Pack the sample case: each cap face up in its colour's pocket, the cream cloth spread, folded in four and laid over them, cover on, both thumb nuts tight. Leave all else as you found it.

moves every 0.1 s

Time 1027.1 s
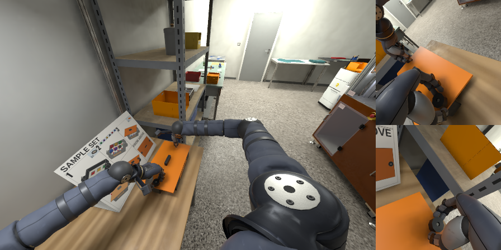C536 R480639394501600500473501596031t516525624i523570625m506571625r490543556l478541551e560574346 L463639329500600500447500415033t514477624i524430625m506429625r490457557l478459551e397585248 E459536

R500499499500459501500t500499500r500499502l500500502 L500500501500459500500r500500503l500500502
R501499499500461501500t500498500i500501500r500499504l500500503e517487497 L500499501500461500500r500500502l500500501
R501499500500463501500t499498500r500499503l501499503 L500499501500464501500l501501502
R501500500500464501500r500497504l501498503 L499500501500465501500t501500501i500499500r500502503l501502503
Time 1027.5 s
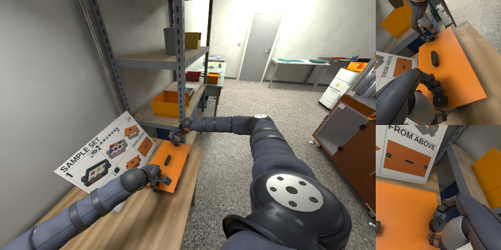C536 R480639394501600500426501567033t515523624i523571625m506571625r490541560l478540555e567569345 L462638329500600500500500400033t514477624i524430625m506428625r490458559l478460553e402592249 E459536

R500500500500466501500r500498504l501498503 L500501501500466501500l501501502
R500499501500468501500 L500501500500467500500r500502503l500500504
R500499500500467500500r500500502l500500502 L500500500500467500500r500501503l500500504e523505514
R499499500500464500500r500500502 L500500500499465501500m501500500r500501503e523495520
